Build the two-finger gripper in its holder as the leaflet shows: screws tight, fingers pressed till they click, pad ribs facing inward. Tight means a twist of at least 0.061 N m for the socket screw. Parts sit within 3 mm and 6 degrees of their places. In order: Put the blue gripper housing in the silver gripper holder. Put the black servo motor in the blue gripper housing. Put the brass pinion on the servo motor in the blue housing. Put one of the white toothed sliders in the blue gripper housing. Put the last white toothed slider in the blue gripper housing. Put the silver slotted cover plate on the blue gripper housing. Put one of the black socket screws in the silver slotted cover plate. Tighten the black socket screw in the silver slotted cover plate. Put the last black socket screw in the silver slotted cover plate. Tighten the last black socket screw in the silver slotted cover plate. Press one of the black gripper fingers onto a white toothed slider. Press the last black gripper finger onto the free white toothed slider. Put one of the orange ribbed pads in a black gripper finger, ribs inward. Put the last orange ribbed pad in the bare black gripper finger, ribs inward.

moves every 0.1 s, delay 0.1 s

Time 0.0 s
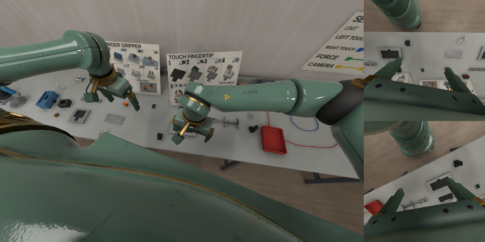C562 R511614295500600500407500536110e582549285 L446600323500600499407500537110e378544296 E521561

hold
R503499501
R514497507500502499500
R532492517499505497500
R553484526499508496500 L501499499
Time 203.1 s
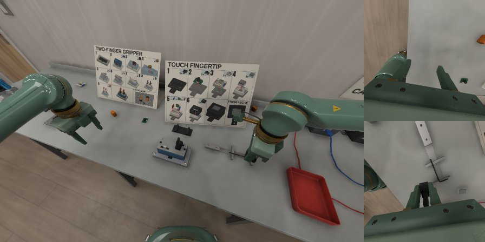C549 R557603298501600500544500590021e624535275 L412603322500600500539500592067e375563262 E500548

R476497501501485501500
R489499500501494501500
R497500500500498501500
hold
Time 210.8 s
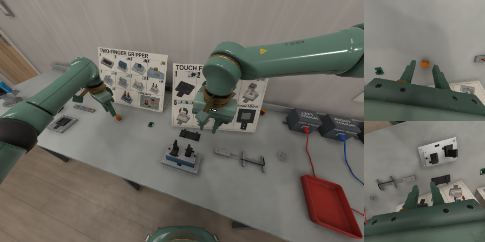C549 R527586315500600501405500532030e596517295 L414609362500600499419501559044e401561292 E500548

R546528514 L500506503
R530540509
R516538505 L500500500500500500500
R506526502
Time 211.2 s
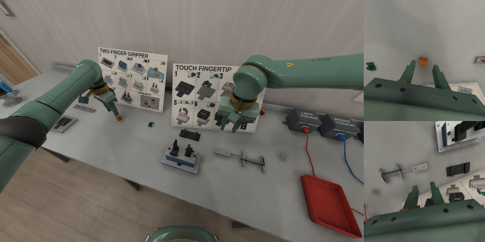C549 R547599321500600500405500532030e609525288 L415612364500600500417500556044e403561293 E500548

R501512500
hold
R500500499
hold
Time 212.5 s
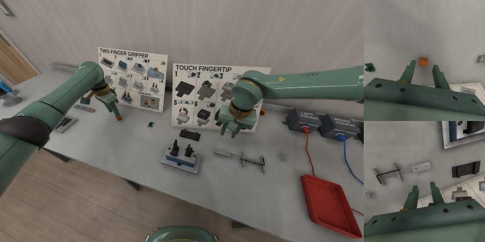C549 R548603322500600501405500532030e609527289 L415614365500600500419500558044e405562294 E500548

L501517501
L501516500
L500512499
L500506499
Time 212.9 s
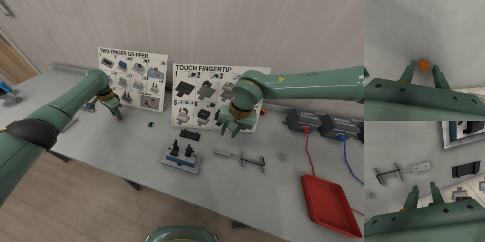C549 R548603322500600500405500532030e609527289 L416622366500600500420500559044e408565294 E500548

hold
hold
L500500500500500500460
L500500500500500500460
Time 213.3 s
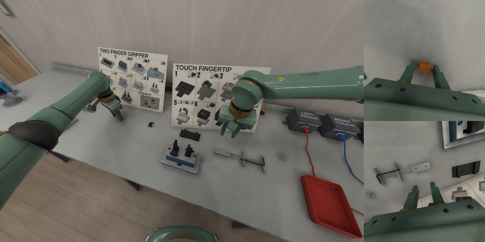C549 R548603322500600500405500532030e609527289 L416623366500600500420500559044e408566294 E500548

L500499500500500500472
hold
hold
hold
L500492499
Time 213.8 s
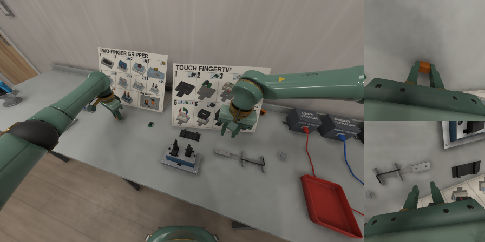C549 R548603322500600500405500532030e609527289 L416624366500600500420500559025e408565294 E500548

L501482499
L505466496500503500500
L512455492500507500500
L525457483499512500500
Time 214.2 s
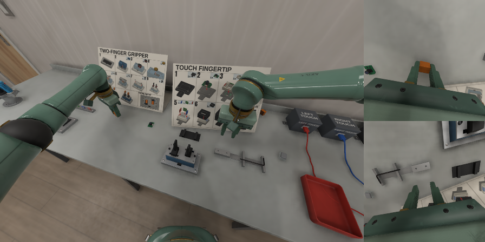C549 R548603322500600500405500532030e609527289 L418614365500600501421499562025e406563293 E500548

L537465474499516500500
L545474468499520500500
L548481467499522499500
L550485466498523499500
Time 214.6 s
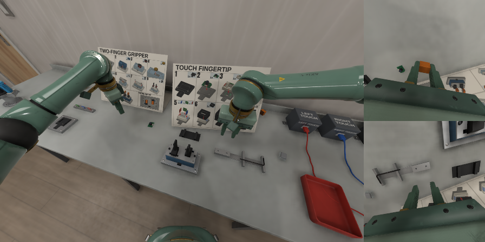C549 R548603322500600500405500532030e609527289 L433600354499600502439498579025e400560291 E500548

L550486465498524500500
L550487465499525500500
L551487465499525500500e513497509
L550487466499525500500
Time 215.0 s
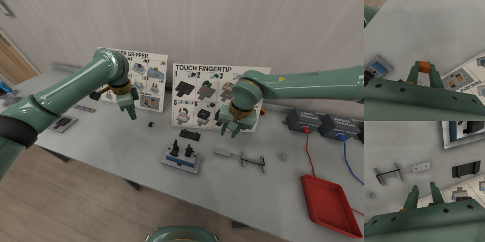C549 R548603322500600500405500532030e609527289 L453595340499600501469499595025e401558292 E500548

L551486465499525500500
L551486465499524499500
L551486464499523499500e529492515
L550488465499521500500e533494515
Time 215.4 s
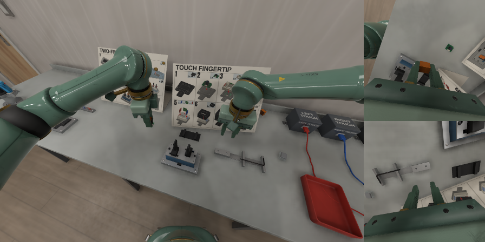C549 R548603322500600500405500532030e609527289 L476588324500600501507499600025e412555299 E500548

L550491465500519500500
L544496470500515500500
L534501476499510499500
L521506484499505499500
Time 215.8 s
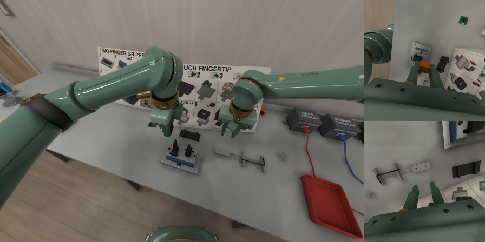C549 R548603321500600500405500532030e609527289 L492586312499600501528500596025e423552303 E500548

L510509492
hold
hold
L500500500
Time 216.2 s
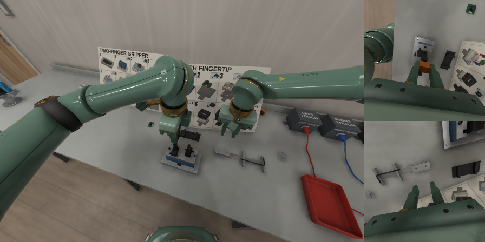C549 R548603321500600500405500532030e609527289 L497589309500600500530500595025e428554304 E500548

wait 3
L500499499
hold
hold
L500500499500501500500
L499502499
L498503499500501499500
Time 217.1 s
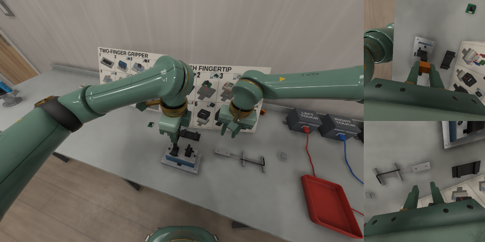C549 R548603321500600500405500532030e609527289 L497589309500600500531500595025e428554304 E500548

L497504499500502499500
L497505499
L498505499
L500504499e500509497
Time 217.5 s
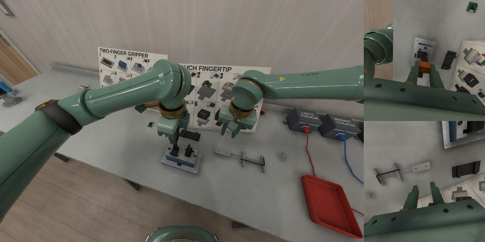C549 R548603321500600500405500532030e609527289 L496591309501600500533500594025e426557303 E500548

L500504499e501509497
L500505499e500507498
L500506499
L500506500
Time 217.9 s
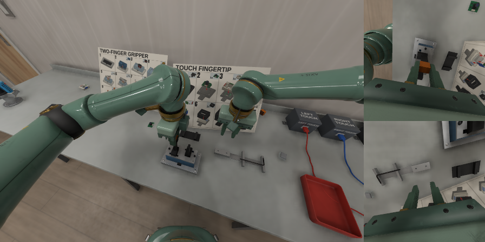C549 R548604322500600501405500532030e609527289 L496593309501600500533500594025e426560302 E500548

L500505500
L500505499
L500505499
L499506499
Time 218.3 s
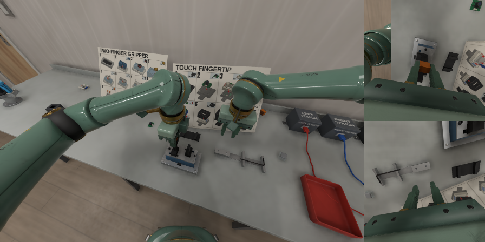C549 R548603322500600500405500532030e609527289 L496596309501600500533500595025e427562301 E500548

L499506499
L500505499
L500505500
L500503500
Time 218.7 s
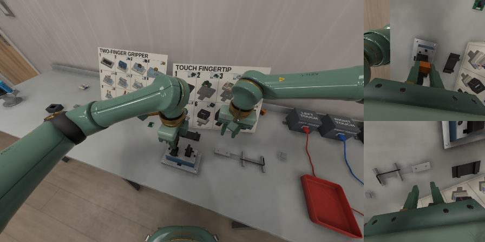C549 R548603322500600500405500532030e609527289 L496598309501600500533500594025e426564301 E500548

L500502499
hold
hold
L500500500
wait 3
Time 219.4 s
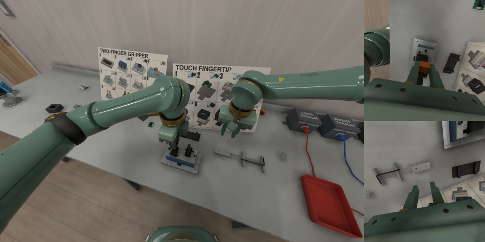C549 R548603322500600500405500532030e609527289 L496599309501600500533500594025e426565301 E500548

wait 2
R505497500500505500513 L500500499500500500515
R512494500500512500500 L500499499500500500510
R520489500500524500500 L500493499
R526486499500534500500 L500485499
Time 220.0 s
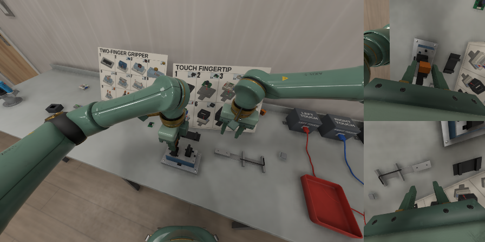C549 R550602322500600500408500539043e611527287 L496599309501600500533500594035e426565301 E500548

R529485499500541501500 L500471500
R529486499500544501500 L500459500
R528486500500544500500 L500453499
R527486500499543500500 L500455499500500500500
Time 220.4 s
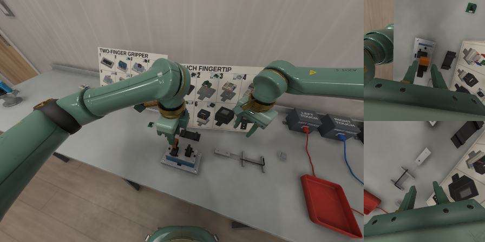C549 R561597322500600501443499582043e619527279 L495587309501600500533500594035e426554303 E500548

R529485500499543500500 L500465499
R529485500500540500500 L500478499
R523488500500529500500 L500490499
R516492500500518500500
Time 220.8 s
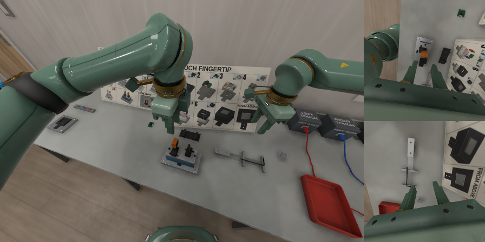C549 R573591322500600500501500600043e625527272 L495573309501600500533499594035e426539305 E500548

R508496499500508500500
hold
hold
hold
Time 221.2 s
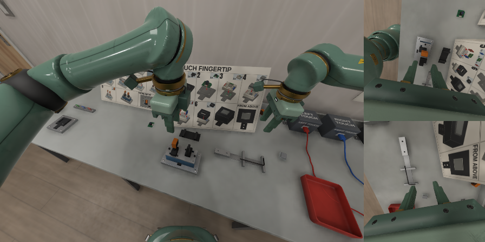C549 R577588322500600500517500598043e628527268 L495572309501600500533500594035e426539305 E500548

hold
B500500501
B499498508
B498495522
B496492538
B495489552
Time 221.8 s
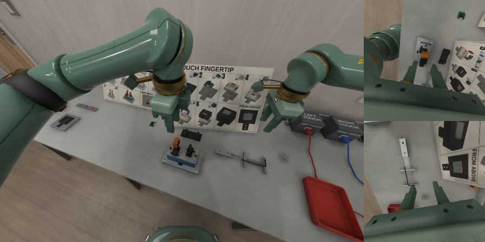C549 R577589322500600500517500599043e627527269 L495572309501600500533500594035e426539305 E500548

B494486564
B493484571
B492484572
B493484571
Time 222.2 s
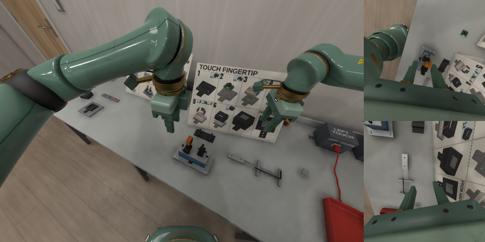C549 R577589322500600500517500599043e627527269 L495572309501600500533500594035e426539305 E500548

B494485565
B494487556
B495491543
B497494527
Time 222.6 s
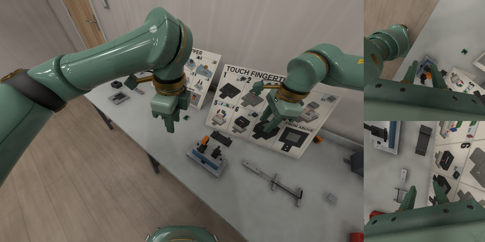C549 R577589322500600500517500599043e627527268 L495572309501600500533500594035e426539305 E500548

hold
hold
hold
hold
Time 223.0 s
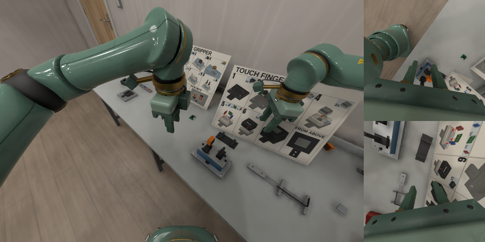C549 R577589322500600500517500599043e627527269 L495572309501600500533500594035e426539305 E500548

R499499498
R497500492
R492500483
R485499467
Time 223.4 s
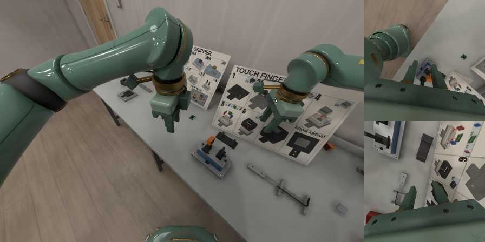C549 R577589321500600500517500599043e628527268 L495572309501600500533500594035e426539305 E500548

R482500453500502500500
R495504447500511500500
R514508449499521500500
R531510459499533501500
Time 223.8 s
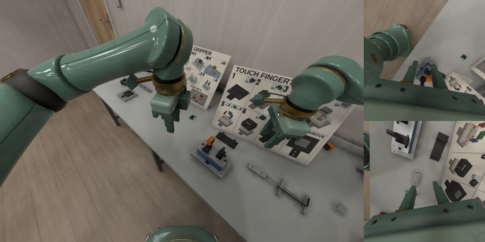C549 R572589304500600501523499597043e632529261 L496572309501600500533500594035e426539305 E500548

R541511470499543501500
R545511479499548500500
R545510484499550500500
R544510487499551500500
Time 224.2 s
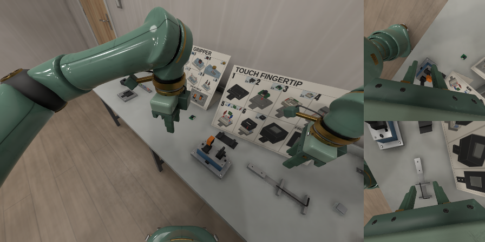C549 R587593290499600501571500570043e639537239 L495572309501600500533500594035e426539305 E500548

R544510487499552500500e499514459
R542509488499552499500e498514463
R542509488499552499500e496515467
R541509489500551500500
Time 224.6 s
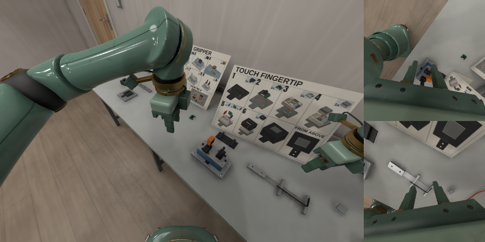C549 R604597285499600501600500504043e640543221 L495572309501600500533500594035e426539305 E500548

R541509489500551500500
R543510489499551500500e494511478
R544510491499550500500e495511482
R547510496499550500500e496511490
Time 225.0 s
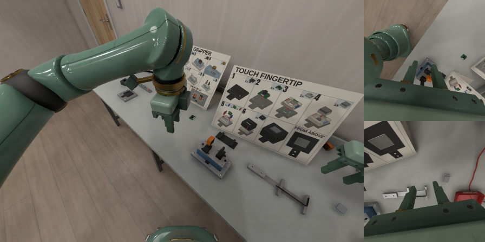C549 R624602281499600500570501428043e637550208 L495572309501600500533500594035e426539305 E500548

R548509503499547500500e499508500
R549508513500543500500
R549508524500536499500
R545504539500522499500
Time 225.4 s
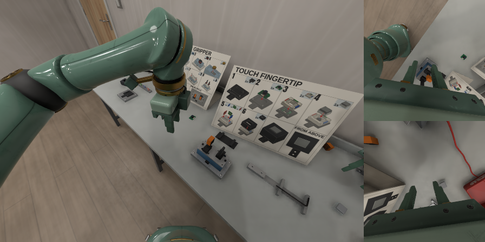C549 R644606284499600500512500401043e638551213 L495572309501600500533500594035e426539305 E500548

R540502550
R534500556
R530501558
R524503551e490483565 Le501500500
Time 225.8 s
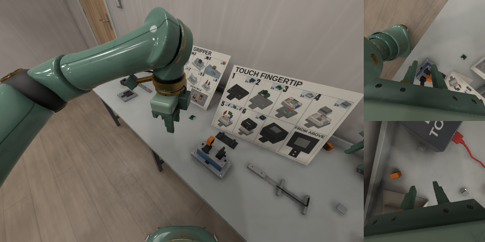C549 R659607301499600499498499400043e640541232 L495572309501600500533500594035e426539305 E500548

R519506541
R511510525
R506509514
R502506505
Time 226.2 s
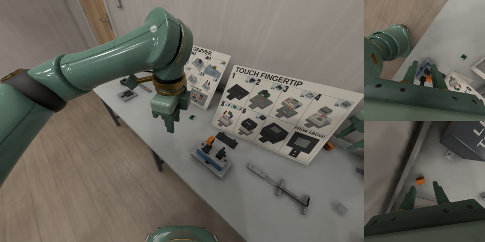C549 R667610317499600499498499400043e635537254 L495572309501600500533500594035e426539305 E500548

hold
hold
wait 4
R499499500
hold
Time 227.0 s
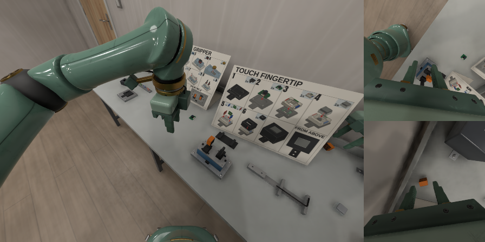C549 R667612319500600500499500400043e635538256 L495572309501600500533500594035e426539305 E500548

hold
hold
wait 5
R499506501
R497514502500499500500
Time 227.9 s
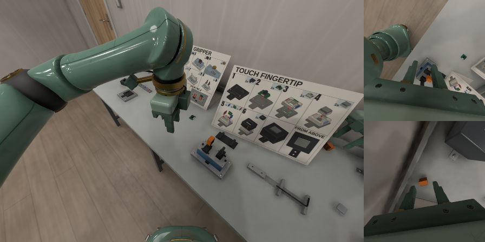C549 R667612319500600500499500400043e635538256 L495572309501600500533500594035e426539305 E500548

R497518502
R498518502500499500500
R499517501
R500516500
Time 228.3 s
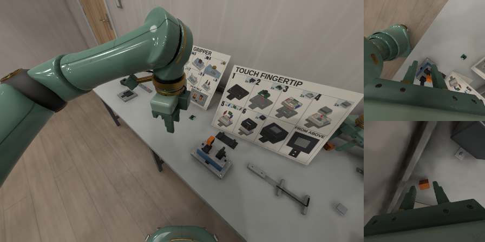C549 R666620320500600500500500400043e633541259 L495572309501600500533500594035e426539305 E500548

R500511500
R500505500
R500502499
R500500499
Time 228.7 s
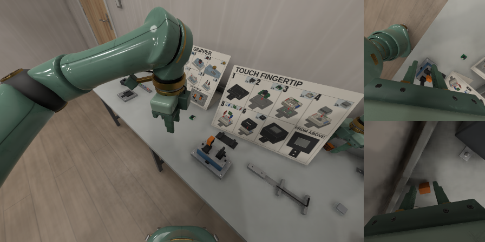C549 R666624320500600500500500400043e633543261 L495572309501600500533500594035e426539305 E500548

hold
R499499500500500500460
R499499500500500500460
R500499499500500500475
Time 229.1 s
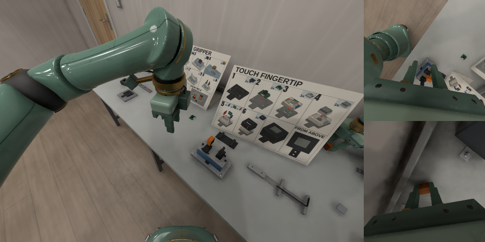C549 R666624320500600500500500400025e633543261 L495572309501600500533500594035e426539305 E500548

hold
hold
hold
R499491500 L494500497
R499481499 L487499494
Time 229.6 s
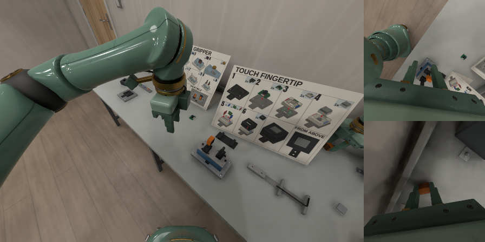C549 R666624320500600500500500400025e633543261 L495572309501600500533500594035e426539305 E500548

R496465492 L475499489
R491455482 L465499485
R483462464 L459499483
R476477448 L460499483500500501500
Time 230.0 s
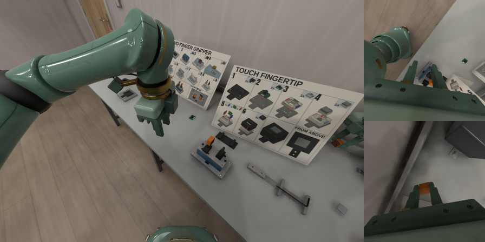C549 R664611317500600500500500400025e636538251 L486572305501600500533499594035e416538302 E500548

R471490441 L470499487e470492486
R468497441 L481499492
R460500449499502501500 L491500496
R451499461499504501500e493516459
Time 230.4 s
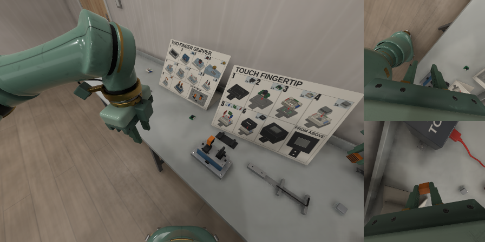C549 R653605295501600501500501400025e640544223 L473572300501600501533499594035e403536297 E500548

R442498481499506501500e495512481
R437498500499507501500e500504506
R436498516499508501500
R438498526499508501500
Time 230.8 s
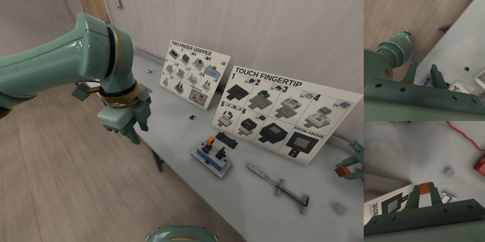C549 R630605286501600501492501400025e638549213 L473573300500600500533500595035e403536297 E500548

R439497532500509501500
R441497533500509501500
R441497532500509501500e492475562
R440497533501509501500e486477566
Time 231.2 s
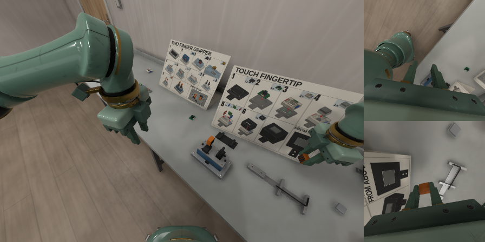C549 R606604298501600500480500402025e640540235 L473573300500600500533500595035e403536297 E500548

R440497533501509502500e479482564
R440496533500508502500e474485562
R441498531500507502500e468491560
R444498530500506501500e465492554
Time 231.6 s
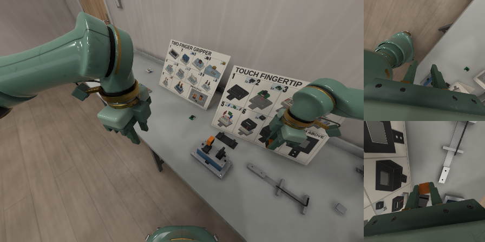C549 R581603312501600500467500405025e632532262 L473573300500600500533500595035e403536296 E500548

R457498523501505501500e471497539
R472498514
R487500505
R496499502
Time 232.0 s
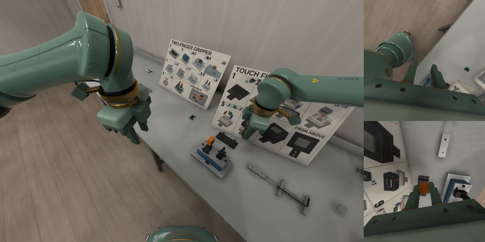C549 R564601321501600500461501408025e621529278 L473572300500600500533500594035e403536296 E500548

hold
hold
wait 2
B498501496
B494503484
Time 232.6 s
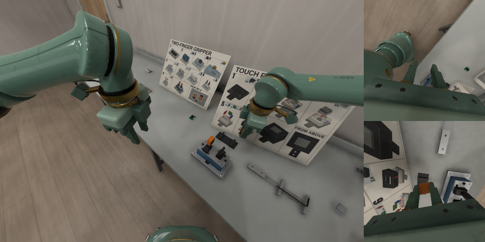C549 R563601322500600501461501408025e620529279 L473572300500600500533500595035e403536296 E500548

B487507467
B481511451
B477514440
B474516433
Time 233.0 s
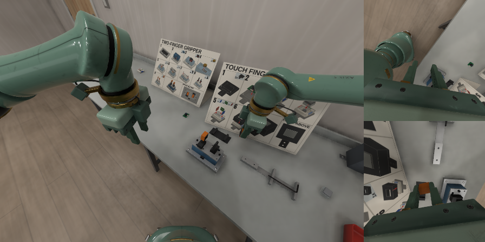C549 R563601322500600501461501408025e620529279 L473572300500600500533500595035e403536296 E500548

B475516433
B477515439
B480512449
B486508464
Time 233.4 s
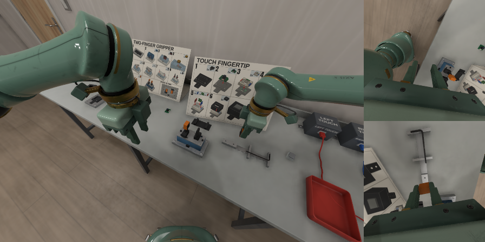C549 R563601322500600501461501408025e620529279 L473572300500600500533500595035e403536297 E500548

B493504482
hold
hold
hold
